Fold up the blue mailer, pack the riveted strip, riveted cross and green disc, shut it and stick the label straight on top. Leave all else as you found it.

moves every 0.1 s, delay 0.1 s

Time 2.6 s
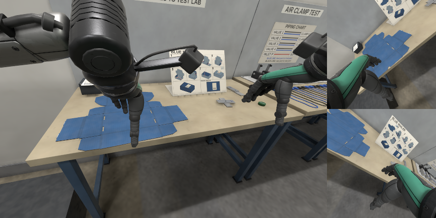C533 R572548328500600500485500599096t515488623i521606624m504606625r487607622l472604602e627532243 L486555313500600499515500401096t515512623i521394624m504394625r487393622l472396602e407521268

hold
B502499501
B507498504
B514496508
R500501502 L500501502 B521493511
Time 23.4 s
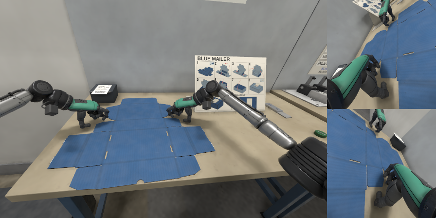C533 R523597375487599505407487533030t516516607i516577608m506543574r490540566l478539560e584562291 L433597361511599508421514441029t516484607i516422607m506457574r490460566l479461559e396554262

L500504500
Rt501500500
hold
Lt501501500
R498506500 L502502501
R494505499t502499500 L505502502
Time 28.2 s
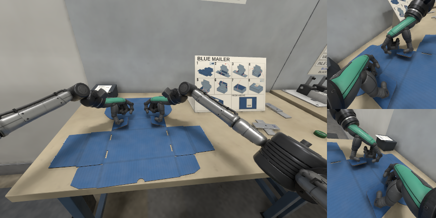C533 R491593373465592484432487572029t516516607i516577608m506543574r490540566l478539560e571563296 L465594369539592495456514411029t516483607i516422607m506457574r490460566l479461559e407554270

R500505500t501499500 L501505500
R501500500501500500500 L500500499501501501500t500501500
R503485499503497497500 L498484497502503504500e495488500
R507468497506493494500 L494468495504506507500e493480499
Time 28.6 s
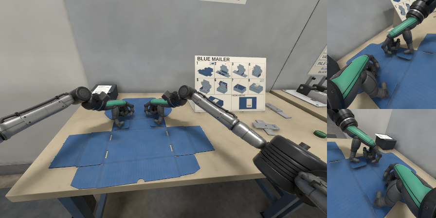C533 R491595373464592484432486572029t517516607i516577608m506543574r490540566l478539560e572564295 L465596368539592495456514411029t516484607i516422607m506457574r490460566l479461559e407555270

R515456496508491493500t499500500 L487456491505509508500e490477496
R523456494508491493500 L480455486505509508500e486479492
R528466486507492494500 L478465478505509508500e478483484
R529476477506492495500 L479476469505508507500e472490478
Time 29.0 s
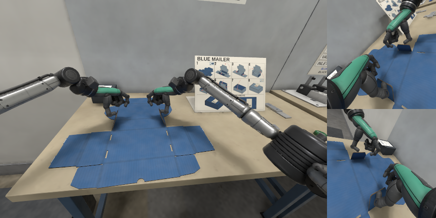C533 R498579371475596491423486563030t516516607i516577608m506543574r490540566l478539560e575557296 L459580365528596498446514417030t516484607i516422607m506457574r490460566l479461559e403547269

R530489465505492496500 L482489458504508506500e467497469
R530497458504492497500 L485496451503508505500e466500463
R530503453503492497500 L486503446503508504500e468501460
R529506453503492498500 L487506446503508504500
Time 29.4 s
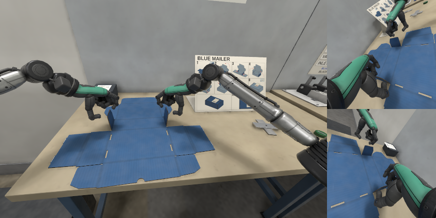C533 R510574357481598497416485553030t516516607i516577608m506543574r490540566l478539560e591557289 L451575348520598502436514425030t516484607i516422607m506457574r490460566l479461559e390544257

R528509453503492498500 L487509447503508504500
R528514454503492498500e540497464 L488514448503508504500
R527518455503492498500 L488518450503507504500
R526522456503493498500 L489522450502507503500
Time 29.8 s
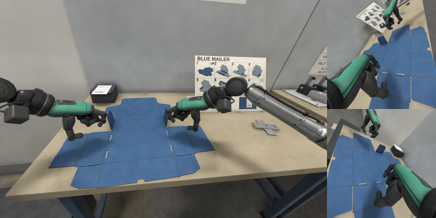C533 R522579339484599501411486543030t516516607i516577608m506543574r490540566l478539560e608557276 L446580327515599506427515433030t516484607i516422607m506457574r490460566l479461559e379546239

R526524456503493498500 L489524451502507503500
R524523459503493498500 L490524454502507503500
R516515473502495499500 L494516470501505502500
R506507489 L498506488
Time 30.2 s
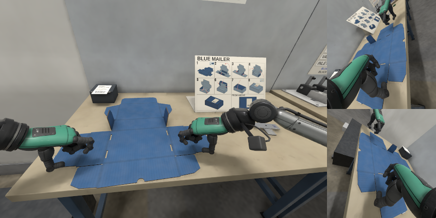C533 R531588322487599505407486534030t516516607i516577608m506543574r490540566l478539560e621553259 L441589308511599509421514440030t516484607i516422607m506457574r490460566l479461559e374546220

hold
hold
L500500500
R500507501 L501507500
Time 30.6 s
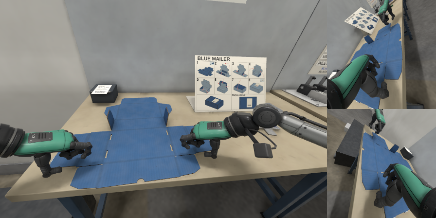C533 R532589321487599505407486533030t516516607i516577608m506543574r490540566l478539560e622551256 L441590307511599508420514441030t516484607i516422607m506457574r490460566l479461559e374545217

R498520505 L502521503
R496527506500499500500 L504528504
R494521504 L505522503
R494511500 L506510502
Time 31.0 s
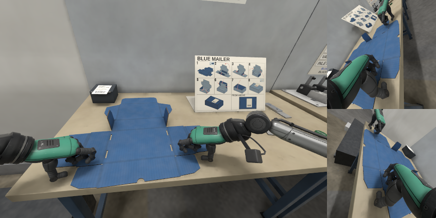C533 R531596323487599505406486532030t516516607i516577608m506543574r490540566l478539560e621554258 L442598308511599508420514441030t516484607i516422607m506457574r490460566l479461559e374547219

R492503497 L508503501
R491502497 L509501501
R490501498 L510500501
R492501499t501500500 L508500502
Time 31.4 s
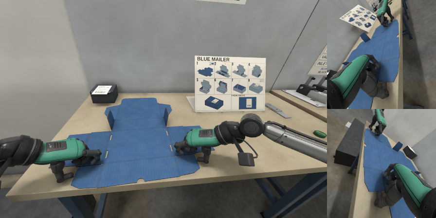C533 R528598323488599505406487532030t515516607i516577608m506543574r490540566l478539560e620556260 L445599309511599508420514441030t516484607i516422607m506457574r490460566l479461559e374548222

Lt500499500
R495502499t503503499 Lt501497499
hold
Rt504504499 Lt503496499
R496501499 Lt503495498
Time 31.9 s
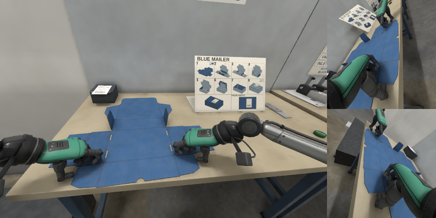C533 R527598323488599505406487532032t514514608i516577608m506543574r490540566l478539560e619556261 L446599309511599508420513441032t514487608i516422607m506457574r490460566l479461559e374549223

R495498499t505505499 L504497501
R495494499t505505498 L504493501t504494498e500495502
R494489499t505506498 L506488501
R493485498t505507497 L507485500t505494497
R491483497 L509483499
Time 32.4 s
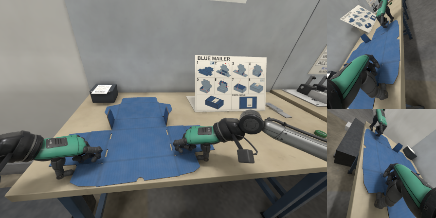C533 R527595323488599505406487532032t514514608i516577608m506543574r490540566l478539560e619556260 L446596309510599508420513441031t514486608i516422607m506457574r490460566l479461559e374547222

R490484497t505507496 L511484500500499499500t506494496
R488486497 L512486501t506494496
R489489497t506507496 L510489500t506495497
R497493499 L502494499t506496498
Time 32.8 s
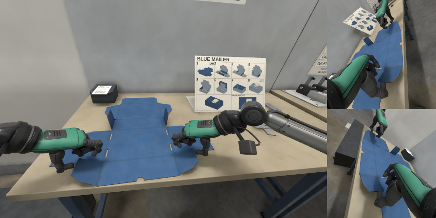C532 R525588323488599505406487532028t515517607i516577608m506543574r490540566l478539560e618556263 L448589310510599508420513441027t515482606i516422607m506457574r490460566l479461559e374546224

R507500501500502502500 L492500499501499498500t506499499
R517512506502508507500t503500499 L481511500505493494500t504501500
R522519508505513512500t498496502 L477519501509487491500t498504501
R515522505505513511500t496494502 L485523501508487492500t496505502
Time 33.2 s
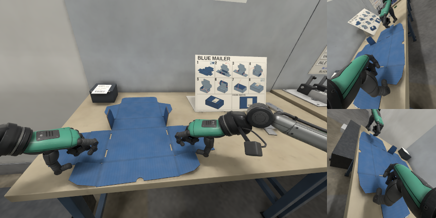C533 R529590324482598508409481537024t520522604i516577608m506543574r490540566l478539560e621554259 L444590309515598513425520437025t520479605i516422607m506457574r490460566l479461559e374545219

R502518502503509508500t496495502 L498518502505490495500
R487511499502505504500 L511511504503495497500t498502501
R481503498501502501500 L518503504
R482492496500499499500 L518493502500501500500
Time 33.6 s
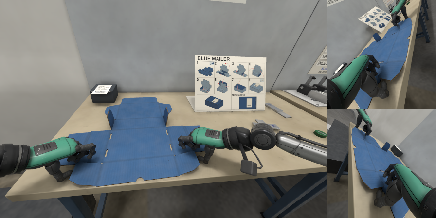C533 R528596325474596515416471546029t516516607i516577608m506543574r490540566l478539560e624551252 L444597311520596522434530431029t516484607i516422607m506457574r490460566l479461559e373546213

R487484495499498498500e495501511 L514484500498502502500
R487479496497497496500 L513479500495503503500
R484479497494496493500 L517479502493504504500
R480481498492497493500 L520481504490503504500
